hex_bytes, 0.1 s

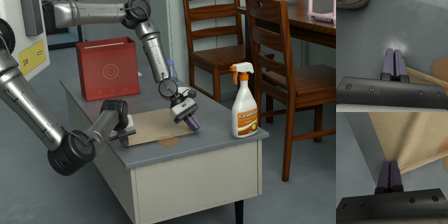R -203 684 1699, 6 83 55, 97 -18 17, 2. L 57 686 1790, 54 74 -41, -79 27 -55, 2. Base. Camera 714, -2 33 94, 100 7 0

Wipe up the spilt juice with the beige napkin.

800800800800800800F46800800800800800800F45800800800
